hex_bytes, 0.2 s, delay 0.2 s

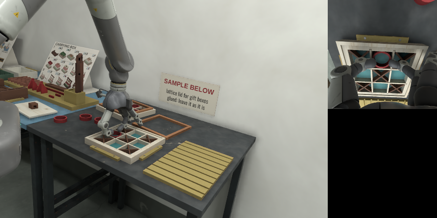R -145 421 917, 0 100 -1, 53 1 85, 31, tips 0 -28 158, 30 122 160, 0 26 161, -30 124 157. Camera 447, 4 31 95, 99 -11 0

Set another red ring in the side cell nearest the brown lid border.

8008007F9800800800CCF800800800800800800800800800800800800
